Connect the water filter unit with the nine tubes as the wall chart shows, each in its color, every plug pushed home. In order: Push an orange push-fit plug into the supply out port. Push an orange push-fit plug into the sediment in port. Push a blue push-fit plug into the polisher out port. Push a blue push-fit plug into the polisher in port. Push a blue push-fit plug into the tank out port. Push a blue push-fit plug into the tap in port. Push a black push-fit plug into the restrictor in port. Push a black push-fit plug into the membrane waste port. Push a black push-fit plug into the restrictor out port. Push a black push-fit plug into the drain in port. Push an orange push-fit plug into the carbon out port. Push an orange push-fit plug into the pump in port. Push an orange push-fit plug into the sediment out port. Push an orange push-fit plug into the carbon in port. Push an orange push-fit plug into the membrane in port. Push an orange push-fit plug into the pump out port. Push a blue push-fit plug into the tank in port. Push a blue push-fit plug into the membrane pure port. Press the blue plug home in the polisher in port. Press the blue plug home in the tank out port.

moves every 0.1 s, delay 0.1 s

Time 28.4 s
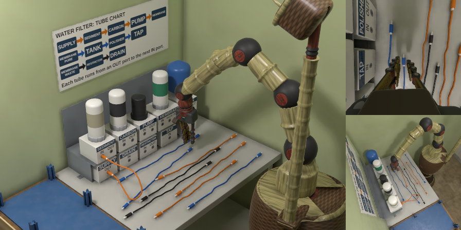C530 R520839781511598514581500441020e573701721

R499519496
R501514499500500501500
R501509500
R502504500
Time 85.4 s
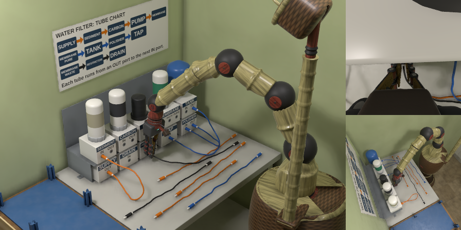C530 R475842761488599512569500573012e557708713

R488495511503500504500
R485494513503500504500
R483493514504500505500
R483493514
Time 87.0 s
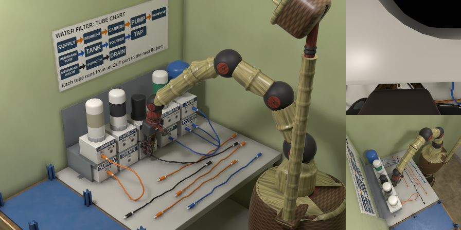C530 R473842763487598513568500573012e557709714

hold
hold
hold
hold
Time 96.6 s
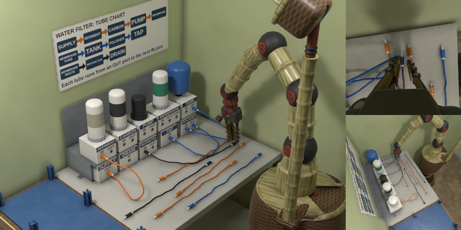C530 R575844793515598512565499424022e599695725

R510520492497503498478
hold
R512512490
hold
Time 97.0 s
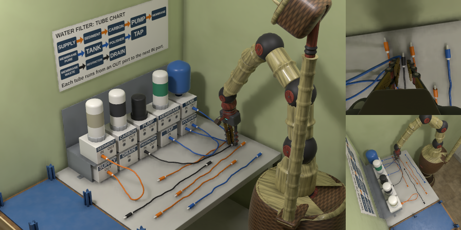C530 R574847794515598513566500425019e597698727

hold
R514512489
hold
hold
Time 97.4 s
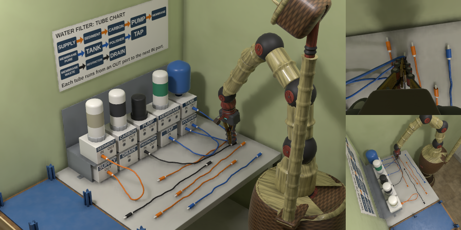C530 R573847794515598514566500425000e597697727

hold
hold
R514507490495504499510
R511501492495504499518
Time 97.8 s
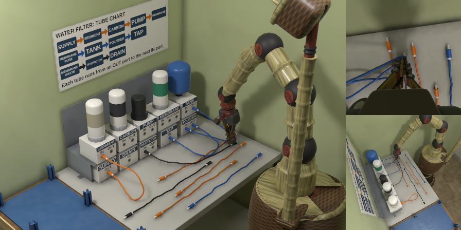C530 R573847794515598513566500425000e597697727

R507498495
R502498497495504500525
R496499500494503502500
R490499504495502503523
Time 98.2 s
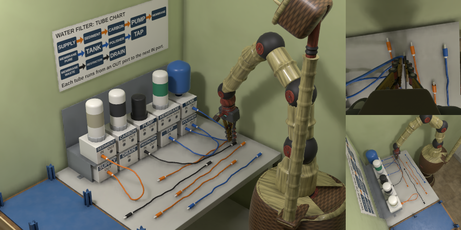C530 R573844794515598509565497424011e597697727

R485496507496502504500
R483492507496501504514
R486484506497501503500
R491479503498501502500
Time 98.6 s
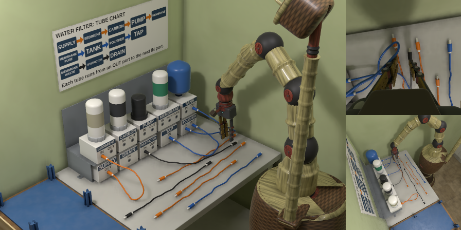C530 R567842797510599503564496423033e596698730

R495474501499500502500
R498472500
R499471500499500501500
R499472500
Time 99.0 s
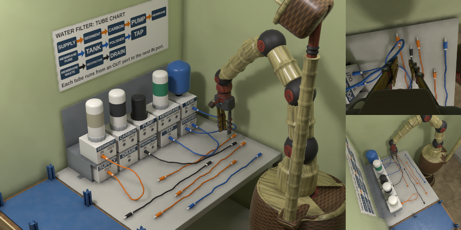C530 R565831798508600502564496423033e597694728

R498472501
R498472500
R499472499499500501500
R499471500
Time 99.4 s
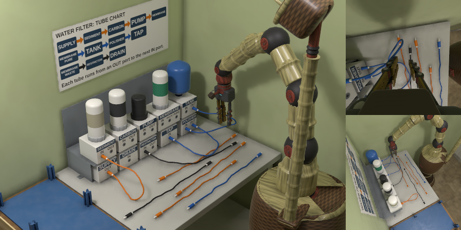C530 R564820799508600501564496423033e600690723

R499472500
R499472500
R499475499
R499478499
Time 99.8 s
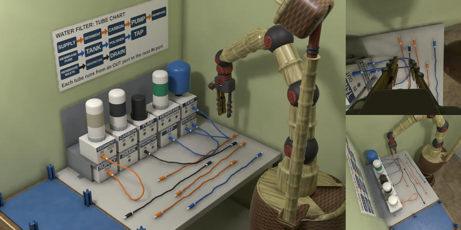C530 R563809799507600500564496423034e602687719

R500487499
hold
R501499499499500501500
hold
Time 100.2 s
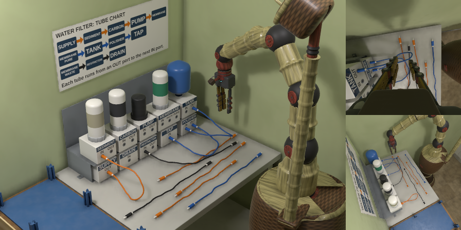C530 R563805799507600500564496423033e603685718

hold
hold
hold
R500499498
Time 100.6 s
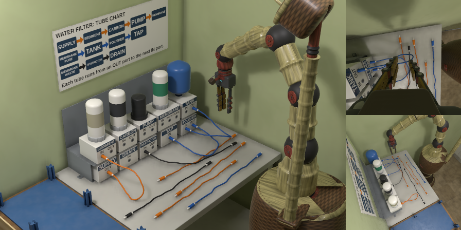C530 R563804799506600499564496423033e603685718

R499499497
hold
hold
hold
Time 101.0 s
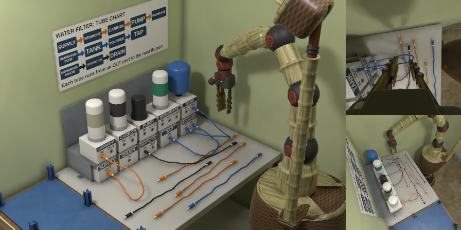C530 R563805799506600499564496423033e603685718

hold
hold
hold
R509504498504500499496
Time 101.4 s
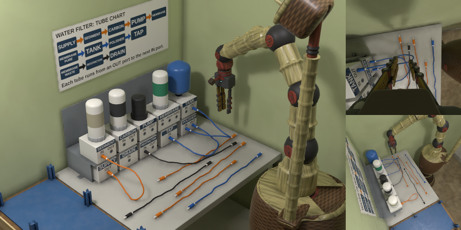C530 R563805799506600499564496423033e603685718

R518510497507501499490
R527517494507501497500
R530521494506501495487
R526529496504500495500
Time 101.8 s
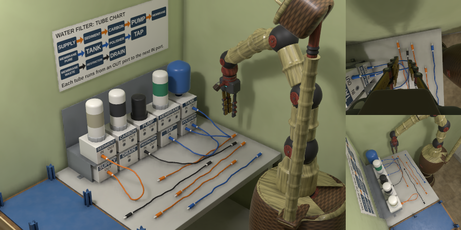C530 R571810798509599507563500422025e606684715

R518533497503500496500
R510535498
R505535498501500499500
R502529499
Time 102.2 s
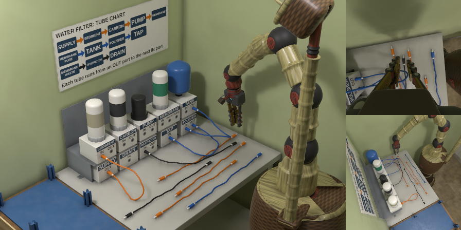C530 R578825797514599511563500422020e605688718

R501520499
R500509498
hold
hold
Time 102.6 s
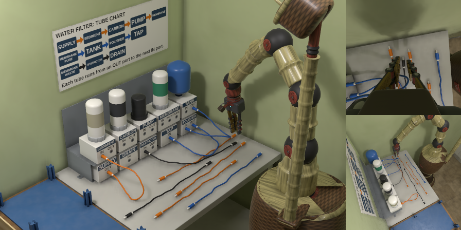C530 R578833797514598511563500422020e602691722

R500498499
hold
hold
hold
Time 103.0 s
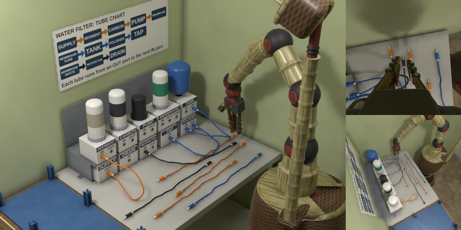C530 R578833797514598511563500422020e602691722

R500498500
hold
hold
hold
R500507498500499500500
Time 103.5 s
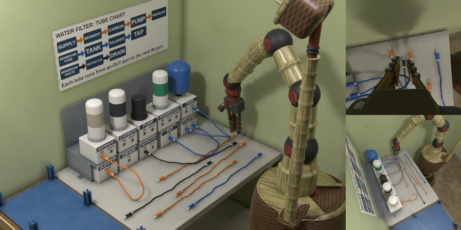C530 R578833797514598511563500422020e602691722

R500516497500498500500
R498523496500498500500
R496524495500498500500
R493519492500498500500
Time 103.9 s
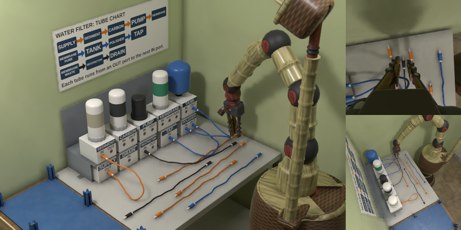C530 R577839797514598511564500423020e601694725

R490511490
R491508490
R495509492
R497509496
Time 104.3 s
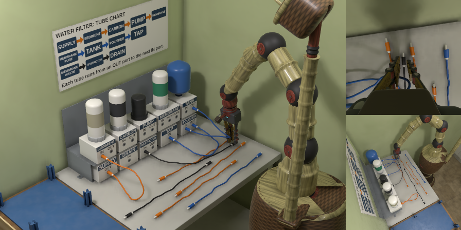C530 R573846794514598511566499425020e597697727

R499507499
R500504500
R502502499500500500480
hold
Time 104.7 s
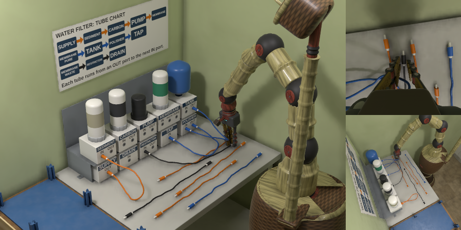C530 R572849793513598511566500425020e596699728

hold
hold
hold
hold
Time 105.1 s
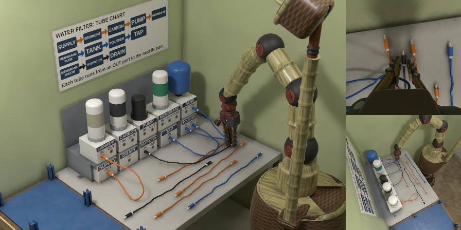C530 R572849793513599512566500425018e596699728

hold
hold
hold
hold
